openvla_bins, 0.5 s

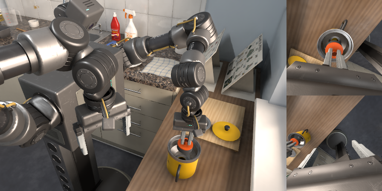R -97 114 564, -1 80 60, -84 32 -44, 110. L 161 171 813, -1 80 60, -99 -10 11, 14. Base. Camera 1629, 1 -80 -60

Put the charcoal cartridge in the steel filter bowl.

128 128 128 128 128 128 255 126 162 152 128 128 128 1 128 128 128
